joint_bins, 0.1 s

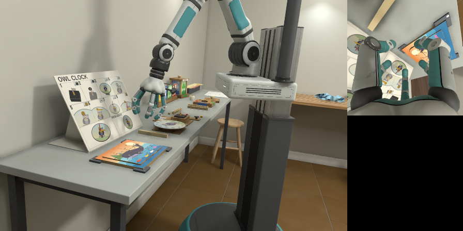R joints -26 24 125 0 16 -38, 497 212 122, 23 11 -97, 42 89 20, 74, tips 0 -45 147, 43 -14 147, 26 36 147, -27 37 147, -43 -14 147. Torso joints 720. Base. Camera 438 1346 388, -5 -97 -23, -100 3 6

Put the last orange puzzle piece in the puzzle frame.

132 121 139 126 123 128 119 128 128 128 128 128 128 128 128 128 128 128 128 128 128 128 128 128 128 128
